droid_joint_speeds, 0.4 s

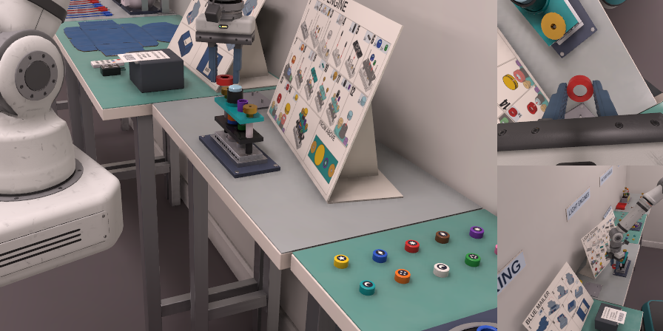R joints -17 26 111 0 43 -26, 528 142 114, 0 0 -100, -68 73 0, 35. Torso joints 471. Base. Camera -191 -827 481, 57 70 -42, 78 -62 2

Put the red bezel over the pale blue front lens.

[0.31, -0.41, 0.31, -0.01, 0.09, -1.80, 0.74, 0.000, 0.000, 0.000, 0.000]
